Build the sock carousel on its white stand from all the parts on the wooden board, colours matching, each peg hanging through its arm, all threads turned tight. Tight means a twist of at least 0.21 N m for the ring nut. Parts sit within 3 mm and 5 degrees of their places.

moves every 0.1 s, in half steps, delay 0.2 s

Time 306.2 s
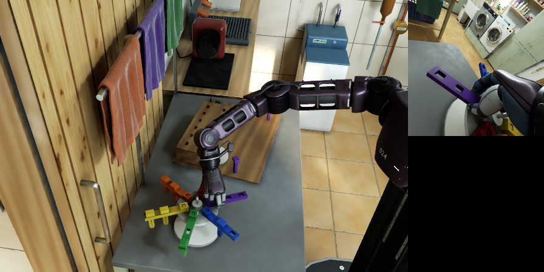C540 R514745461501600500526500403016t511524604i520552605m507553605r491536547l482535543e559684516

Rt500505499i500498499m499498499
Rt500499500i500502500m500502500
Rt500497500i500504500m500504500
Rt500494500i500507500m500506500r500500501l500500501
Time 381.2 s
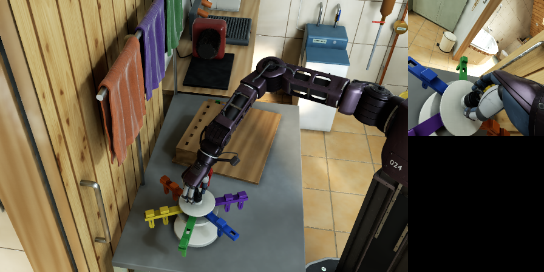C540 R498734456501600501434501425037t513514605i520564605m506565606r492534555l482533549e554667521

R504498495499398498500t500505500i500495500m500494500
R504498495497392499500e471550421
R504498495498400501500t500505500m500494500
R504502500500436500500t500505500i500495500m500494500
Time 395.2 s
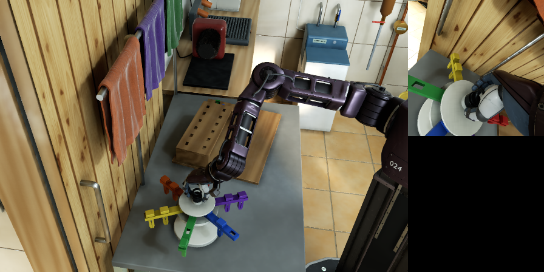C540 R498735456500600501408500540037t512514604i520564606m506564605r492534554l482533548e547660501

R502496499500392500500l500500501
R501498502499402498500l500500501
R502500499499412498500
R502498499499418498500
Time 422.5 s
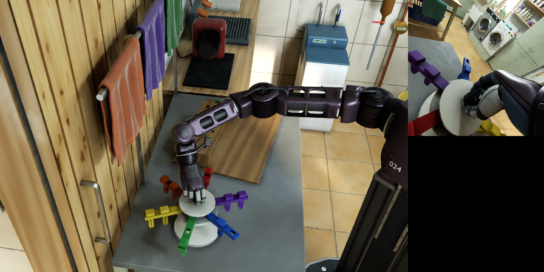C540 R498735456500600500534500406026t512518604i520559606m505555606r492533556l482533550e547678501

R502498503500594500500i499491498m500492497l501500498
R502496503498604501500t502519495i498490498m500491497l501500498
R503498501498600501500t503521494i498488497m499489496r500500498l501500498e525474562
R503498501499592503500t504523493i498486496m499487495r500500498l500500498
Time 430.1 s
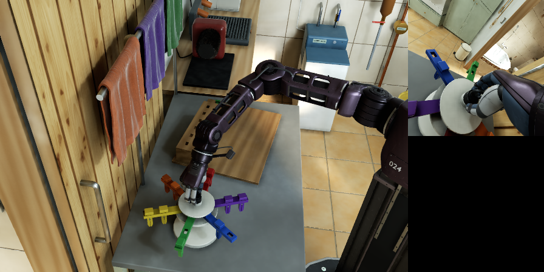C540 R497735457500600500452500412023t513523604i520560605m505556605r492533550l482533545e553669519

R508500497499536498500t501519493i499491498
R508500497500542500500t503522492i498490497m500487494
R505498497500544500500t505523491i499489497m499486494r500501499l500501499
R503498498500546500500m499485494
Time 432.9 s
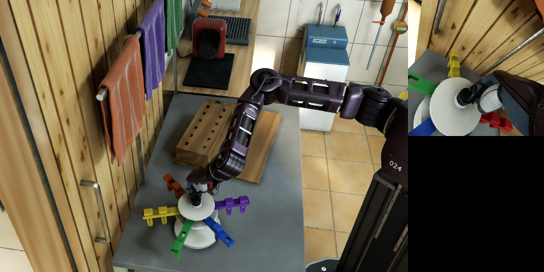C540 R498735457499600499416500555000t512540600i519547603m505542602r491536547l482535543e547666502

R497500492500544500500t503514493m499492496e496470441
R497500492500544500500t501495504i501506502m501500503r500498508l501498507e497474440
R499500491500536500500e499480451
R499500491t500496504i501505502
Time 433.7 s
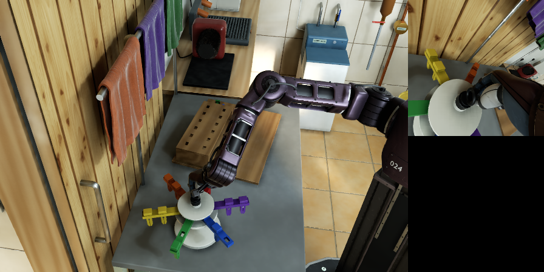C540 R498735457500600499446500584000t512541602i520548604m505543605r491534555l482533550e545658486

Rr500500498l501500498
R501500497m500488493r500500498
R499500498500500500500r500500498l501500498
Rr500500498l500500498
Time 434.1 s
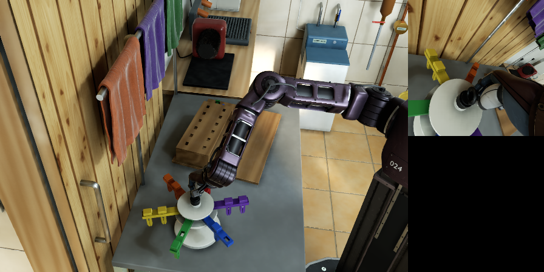C540 R498735457499600499446500584000t512542602i520545604m504542605r491534552l482533547e545659486

Rr500500498
R497500492r500500498l500500498
R501500497500500500500r500501498l500501498
hold
hold
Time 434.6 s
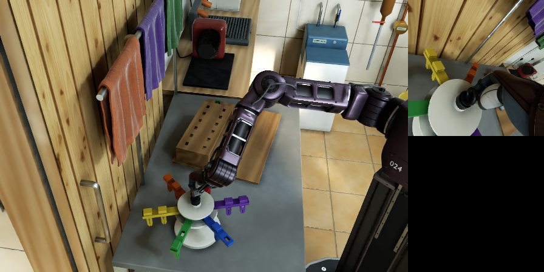C540 R498735458499600500447500585000t512542602i520545604m505542605r492534549l482533544e545658487

Rr500501499l500501499
hold
Rt503517491i498493497m499490494l500501500
Rt502503498i500501500m500500498r500500501l500500502
Rt501483502i501513502m500516502r500499504l501498506
Rt501473502i501517502m500519502r500498507l500498504
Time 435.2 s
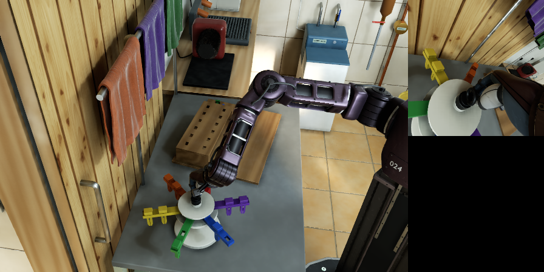C540 R499735458499600500447500585000t513541602i519545604m506542605r492536547l482535543e545658487

Rt501470502i501516501m499516501l500499502
Rt504472501i500509500m499512500l500500501
Rt505475501m499506499r500500502l500500501
Rt506477501m500504500
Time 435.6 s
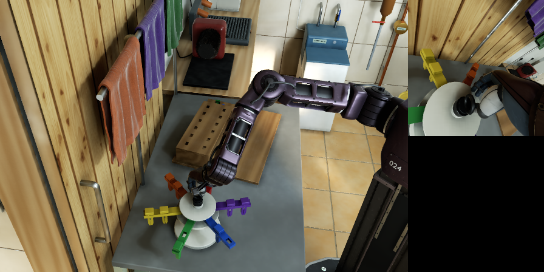C540 R498735459499600500447500585022t509526602i521562606m505560606r492534554l482533547e545658488

Rt505479501i499500500m501500499l500500501
R502508489t506480501l501500502
Rt506486501
Rt501503501
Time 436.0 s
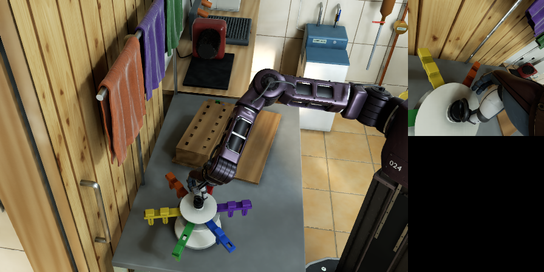C540 R498735458499600499447501585043t512508603i520564605m505564605r492534555l482533548e545658488

Rt498512501
Rt497513500
Rt498509500
Rt498510500
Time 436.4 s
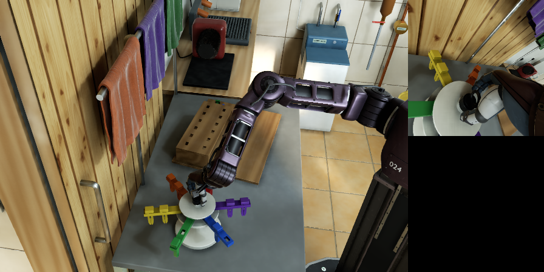C540 R498735457499600499446500584045t514506605i520564605m505564605r492534556l482533550e545658487

Rt498511500
Rt499511499
Rt499512499
Rt499513499
Rt499514498
Rt499515498
Rt499516498
Rt499516498
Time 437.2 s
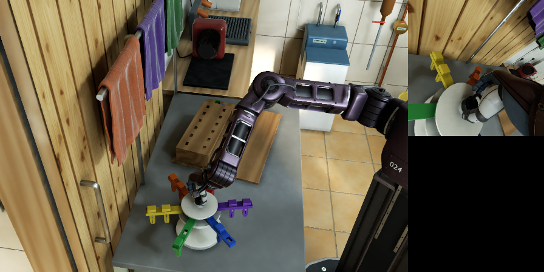C540 R498735457499600499446500584042t513509605i520564605m505564605r492534556l482533550e545658487

R499500503502486499500t499516498
R495500496502450499500t499517498
R493502493502416499500t499516497
R496502498500398500500t499516497e509516589
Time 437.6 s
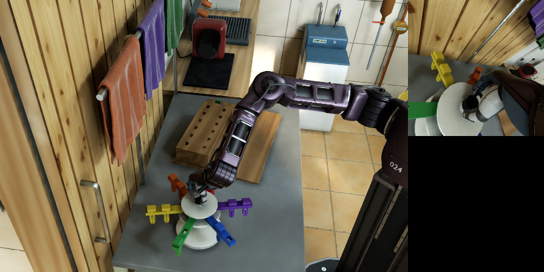C540 R498735456500600499444500583040t513512605i520564605m505564605r492534556l482533550e545658487

R498502504500396500500t498516497e515536606
R498500508500396500500e523554615
R498500508500394500500
R498500511501394502500t494511498
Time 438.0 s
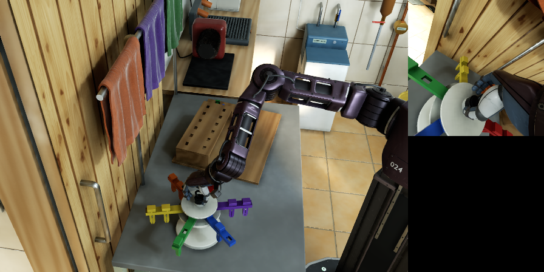C540 R497735454501600500404501528034t516517604i520564605m505564605r492534556l482533550e548663506

R498504508499398503500t492508498
R498504508498404501500t490504499
R496504509500412500500t487501500
R494502506501418502500t485501499
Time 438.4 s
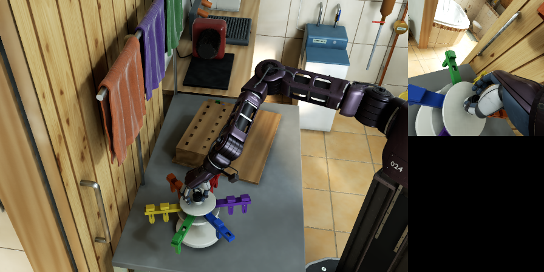C540 R498735454501600500405501468027t520524603i520564605m505564605r492533555l482533550e552666516

R493500497499422503500t486505498e499518503
R492500495499428503500t490505499i500495500m500495500
R493500500498452501500t495501500
R494502502498476501500t497500500i500495500
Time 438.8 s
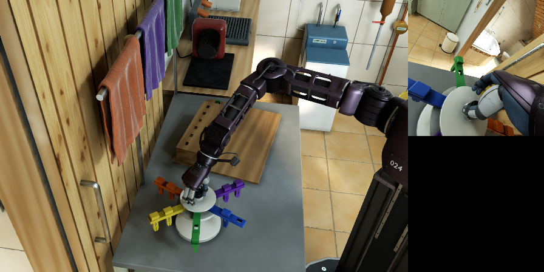C540 R498735456501600501436501423035t516516605i520564605m505564605r492534555l482533550e553668520

Ri500494500m500495500
Rt493500500i500495500
Rt492500500i500494500m500496500
Ri500494500m500495500
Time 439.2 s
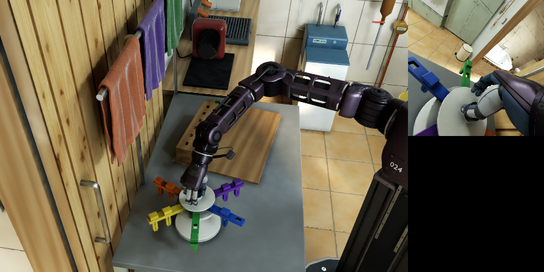C540 R498735455501600500454501411029t521515604i520557606m505557605r492534555l482533550e553670519

Ri500494500
Ri500494500m500495500
Ri500494500m500495500
Ri500494500m500495500
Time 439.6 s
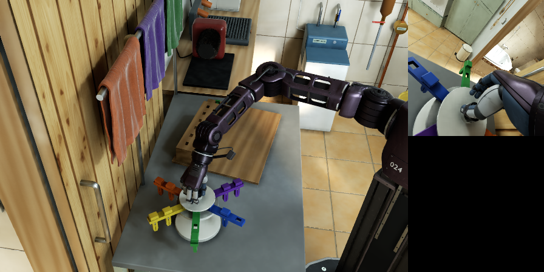C540 R498735455501600500454501411023t521515605i520550606m505552605r492534555l482533550e553670519

Ri500494499m500495500
Ri500496499m500495500
Rm500495500
Rt493507499i500498499m500499499
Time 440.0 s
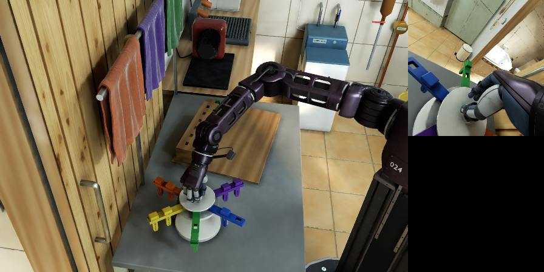C540 R498735455501600500454501411018t520515605i520544606m505547605r492534555l482533550e553670519

Rt493513498i499496499m499498498r500500498l500500498
Rt494518496i498494497m499496496
Rt494517496i498494497r500500497
Rt494516497i498494498m500494498l501500498
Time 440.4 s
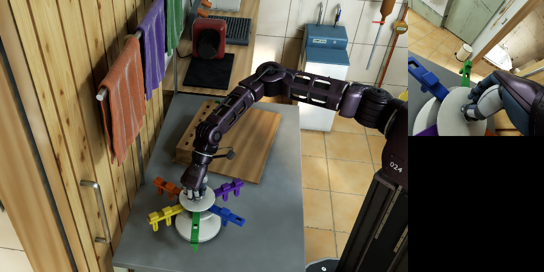C540 R498735456501600500454501411010t521519604i519540605m505543604r492534554l482533549e553670519

Rt493513497m500493497r500500498
Rt493513497i499496499m500492497r500500498l500500498
Ri499495498m499491496r500500498l500500498
R497500499500500500500t494512497m499493498r500500498
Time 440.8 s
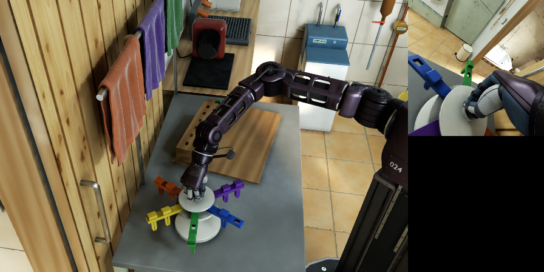C540 R498735456501600500454500411001t521525603i518536603m505542604r492533552l483533547e553670519

R497500499t494513496m498492497r500500498l500500498
Rt494514496r500501498
Rl500501498
R497500499502508499500t496522493i497494497m499489494
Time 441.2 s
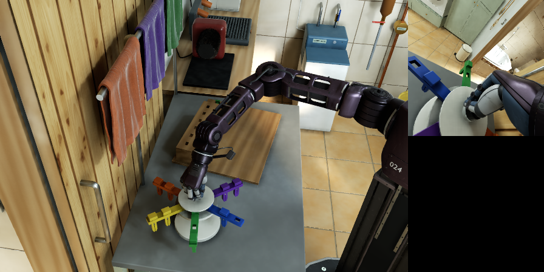C540 R498735456500600500454500411000t520525603i519534602m506541605r492533550l482533545e553670519

R497500502502524499500t496524491m499488493r499501499
R495500503500538500500i496493496m499487493l500501499
R498500504500544500500t496521491i496490495
R500500507500544500500r500501499
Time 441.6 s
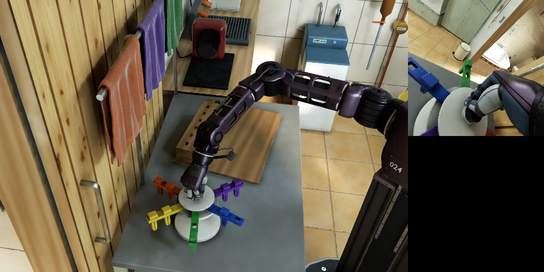C540 R497735455500600500445500416000t520530603i519537604m505535602r492535548l482534543e553669520

R503498508500544500500t498520491m499492495
R503498508500544500500r500501499
R503500508502546499500t499520491
R503500505503546501500m499491495
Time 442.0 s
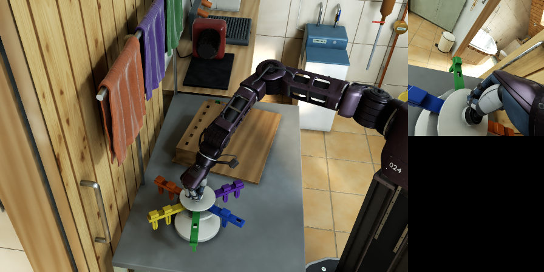C540 R497735455500600500424500436000t516532602i520538604m505535603r491536547l482535543e554668520

R504500507501544502500
R504500507501530502500
hold
Rm498490493
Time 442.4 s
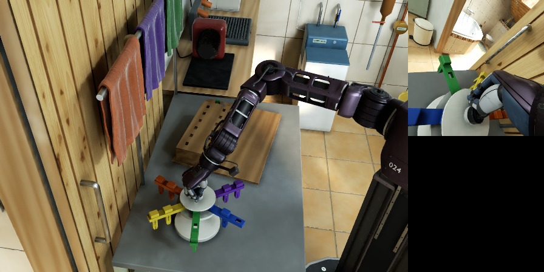C540 R496735455500600500408500460000t514535602i520538604m505536604r491536547l482535543e553668519

R504498502500500500500
Ri495489494
R504498502t501516492m498490494
Rt501516491i495489494
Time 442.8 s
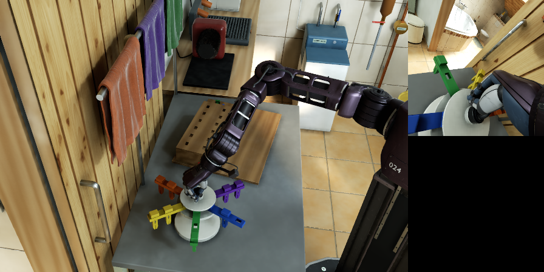C540 R496735455500600500407500463000t514535602i520538604m505536604r491536547l482535543e553668518

Rm498490494
Rt500513493i496489495m498491494
R504498507500504500500t499505497i498494497m498494496r500501498l500501499
R504498507500514500500t498496500i500497499m499499499
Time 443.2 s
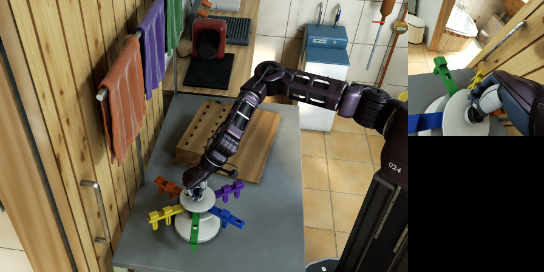C540 R496735455500600500407500462000t514536601i520540605m505536605r491536547l482535543e553668518

R505498504500522500500t498494501i501499500m499500500r500501500l500500501
R505498504501526502500t498498501i500499500m498498499r500499503l501499502
R505500504501526502500t500510497i497495498m498491495l501498503
R505500504502526499500t502520491i495491495m498486491
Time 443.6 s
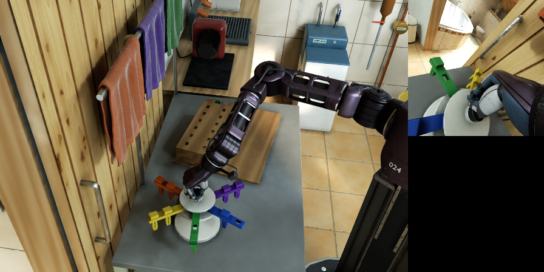C540 R496735455500600499404500471000t513530602i521538604m505540606r492537546l481536542e552668518

R505500504502526499500t502520491i495490495l501500500
R505498504500526500500i497493496m497491492r500501499l500501499
R505500504500526500500
R505500504500528500500t503516493
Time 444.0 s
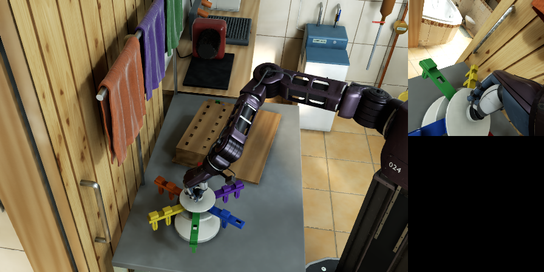C540 R496735455500600500401500488000t512535601i520537604m506539606r492535549l482534544e551669515

R505498504500528500500r500500499l500500499
R504498502500526500500i495490495m497485492
R506500501500526500500
R507500503502528499500i495490495m497484492
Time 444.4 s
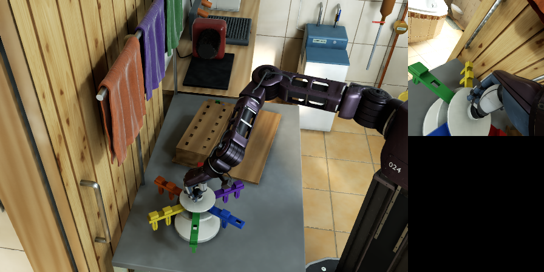C540 R496735455500600499400500506000t512538601i521537603m506541605r492537547l482535543e550669512

R507500503502524499500t504513494m497485492e494494480
Rt502505498i500498499m499494495r500501498l500501499
R509500504t501496501i501503501m499498497l500501498
R509500504500502500500t500494501i501504501m499500498r499500500l500501500
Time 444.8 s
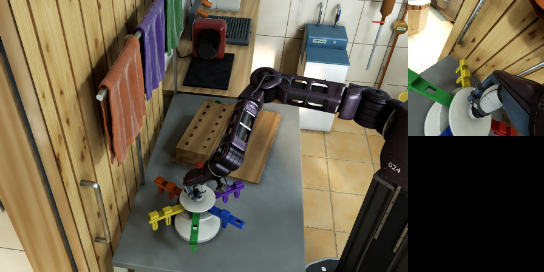C540 R496735455500600500402500521000t511537601i519536604m506540606r492537547l482535543e548668508

Ri500501500m499495498r500499502l501499502
Ri500498499m499493498r500499501l501499502
R506500501t501498501i500499500m499495499r500500501
R504500500t501498502i501506502m500502499r500499503l501499504
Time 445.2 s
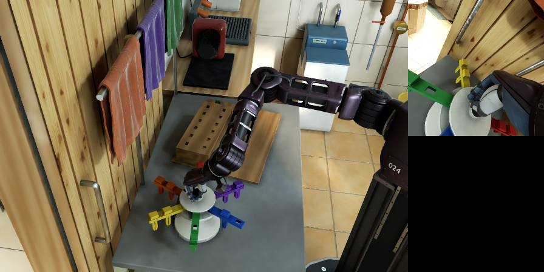C540 R496735455500600500402500522000t511532602i520540604m506543607r491537546l482535543e548668508

R505498497t501489502i501517502m500514500r500498507l501498506
R504496495t501497502i500512501m500508499r500498505
Rt500489501i500518500m500517498r500499504
Rt500486500i500517499m500517498r500500503
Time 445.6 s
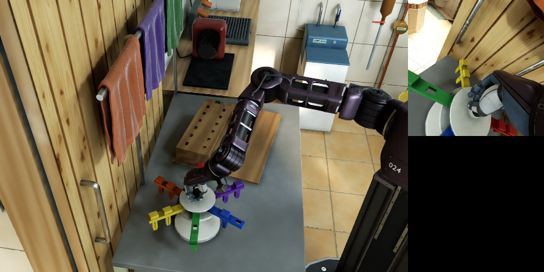C540 R496734455500600500403500522011t512526604i521548606m505550607r492535550l483533547e548668508

Ri499515499m500515499r500500504l500500501
Rr500499505l500500501
Ri499503500r500500505
Rr500499505
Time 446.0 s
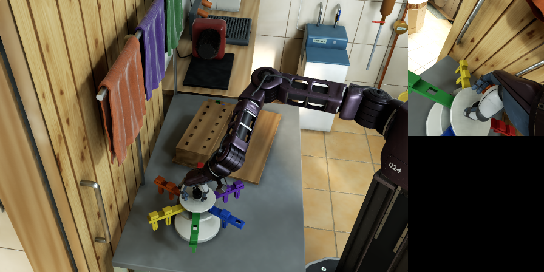C540 R496734454500600500403500523042t512513604i521567605m505567605r492534554l482533549e548668507

hold
hold
Rr499500503
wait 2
R504494502
R504486502r500501502
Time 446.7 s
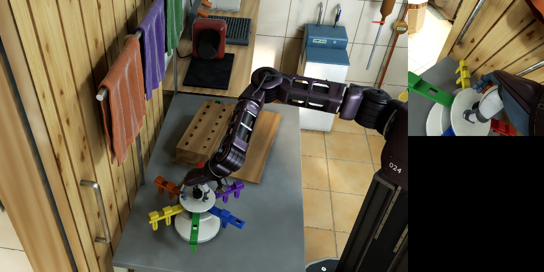C540 R496734454500600500403500523045t512510604i520568605m505569605r491533557l482533550e548667507

R501480502
R504478502498498501500r500500499
R506482510500488500500r500500498
R509490522500476500500
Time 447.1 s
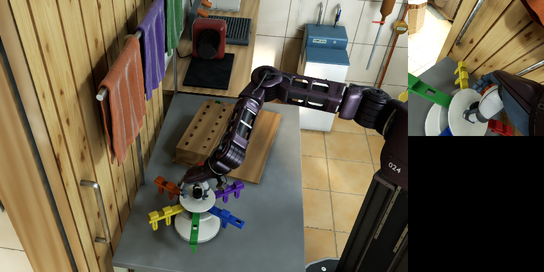C540 R496731454500600500403500523045t512510604i520568605m505569605r491533559l482533550e548667508

R511498533500466500500
R511502533498460501500r500500498
R508512521500458500500
R504520507500458500500t500502500i500499500
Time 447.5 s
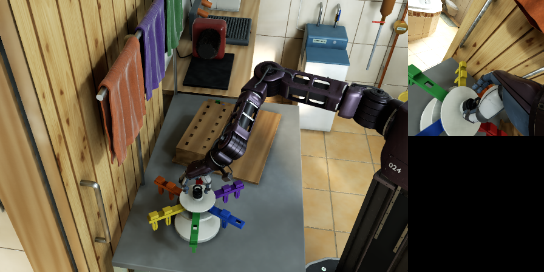C540 R498730459500600500400500506045t512510604i520568605m505569605r491533557l482533550e551667515

R503528501500460500500t500501500m500499500r500501499
R502528499500462500500
R502518499501474502500
hold
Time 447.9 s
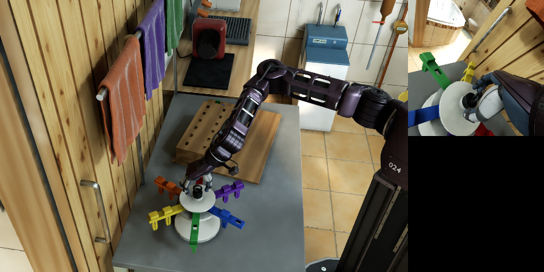C540 R498734461500600500402500478044t512511604i520568605m505568605r491533556l482533550e554669522

R503500501
hold
hold
hold
hold
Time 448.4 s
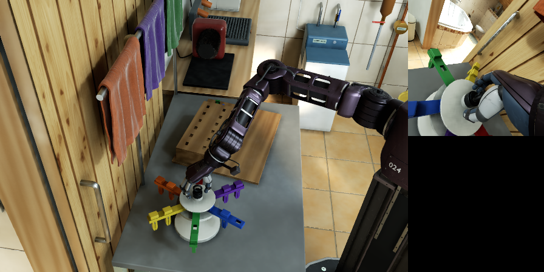C540 R498736461499600500405499470044t512511604i520568605m505568605r491534555l482533550e555670523

R502500496
hold
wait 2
R501498497499500498500t500505500i500495500m500495500
R502496496
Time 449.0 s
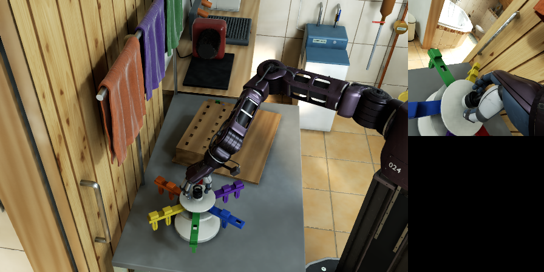C540 R498736461499600500405499470044t512511604i520568605m505568605r491534555l482533550e555670522

Ri500495500m500495500
Rt500504500i500495500m500495500
R502498499t500504500i500495500m500495500
Rt500504500i500495500m500495500
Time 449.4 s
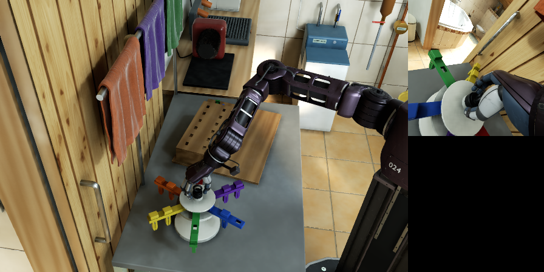C540 R498735460500600500405500470034t512516604i520562605m505562605r491534555l482533550e555670522

Rt500504500i500495500m500495500
R502498499500502500500t500499500i500495500m500495500
R502498499500512500500i500495500m501500500e497494492
R502500499500522500500t500502500i500499500m500499500
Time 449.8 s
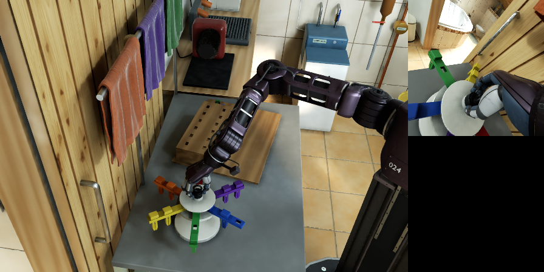C540 R498735460500600499405500470026t512518605i520556605m505557605r491534555l482533550e555670522

R503500501500530500500t501515497i499494498m500494497r500500499l500500499
R504500500500530500500t502526492i498489496m499488495r500500497l500500498
R503498501500530500500
R502498499502530499500t504524492i498488496m499488495l501500498
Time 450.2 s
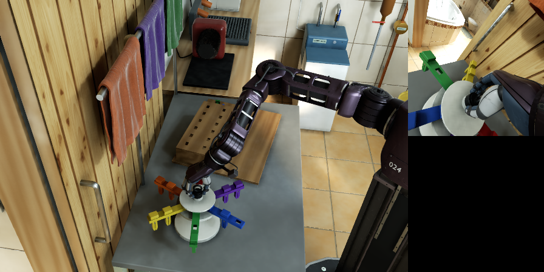C540 R498735460500600499401500487022t511520604i520554605m506556605r491534554l482533549e553669520

R500498500503530501500t506526491i498487495m499486494r500500498l501501498
R501498502501528502500t508529489i498486494m499484493r500500498
R501498502500528500500t510531488i497486495r500500498l500500498
R501498502500526500500r500500498l500500498
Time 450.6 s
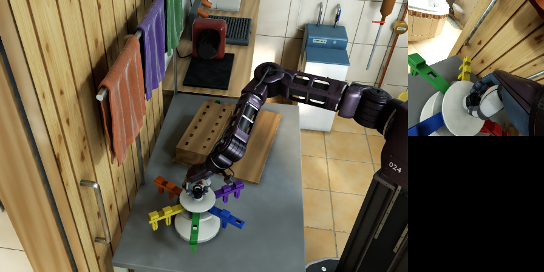C540 R498735460500600500400500504021t507521604i520553605m505556605r492534552l483533547e552669517

R502498503500524500500t512531488r500500498
R502498503500524500500
R503498505500524500500m500483493r500501498l500501498e495494484
R503498505502522499500
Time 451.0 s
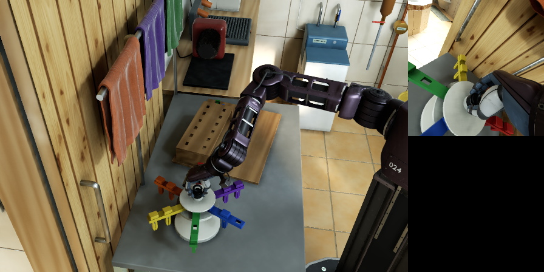C540 R498736459500600499402500520020t509521604i520551605m505557605r492534550l482534545e550669514

R504498507502522499500
R505498504500522500500t511530488m498482492r500501499
R506498506500522500500
R507498503500520500500
